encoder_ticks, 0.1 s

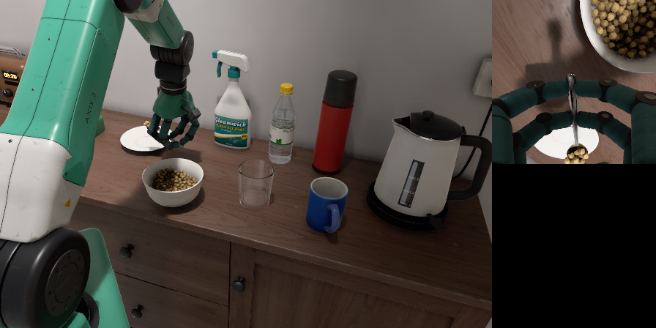R joints -52 39 91 6 45 -151, 380 446 83, -1 11 -99, -94 -33 -3, 4, tips 18 -11 131, 18 8 130, -18 9 130, -18 -9 131. Torso joints 735. Camera 139 -381 579, 40 74 -54, 89 -45 4
1451,2496,3089,2117,2555,332,4,18,-11,131,18,8,130,-18,9,130,-18,-9,131,735

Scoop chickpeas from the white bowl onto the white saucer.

1433,2547,3010,2095,2588,332,0,18,-8,130,18,3,127,-18,5,128,-18,-4,127,735
